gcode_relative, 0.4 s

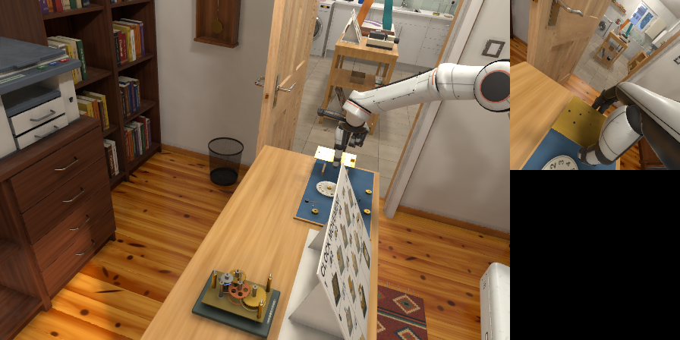R 650 -496 903, 1 -1 -100, 17 -98 1, 93, tips 21 9 177, 34 123 178, 9 123 178, -15 61 79, -31 59 72. Base. Camera 445 685 1537, 35 -77 -54, -87 -47 10

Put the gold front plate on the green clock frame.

G91 G1 X20.3 Y81.8 Z41.1 A0.0 B0.0 C0.0 S78.7
